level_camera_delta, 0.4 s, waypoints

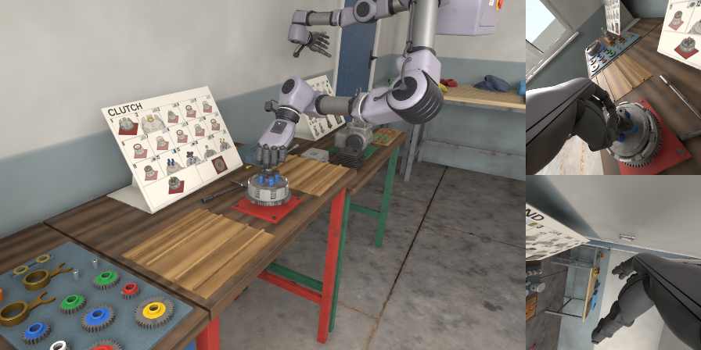R 310 154 1833, 89 45 12, -5 -16 99, 96, tips 15 -12 123, 26 105 124, 5 106 125, -16 106 122, -40 102 103. L 23 383 907, -1 100 0, 54 1 84, 0, tips 15 -40 107, 21 -49 108, 5 -44 67, -12 -41 60, -27 -39 55. Base. Camera 492, 1 40 92, 100 -2 0

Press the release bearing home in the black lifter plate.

R501500500t500500500 L502511499500500499500t503491498i499507496m500499496r500498496l500499496 B500500500
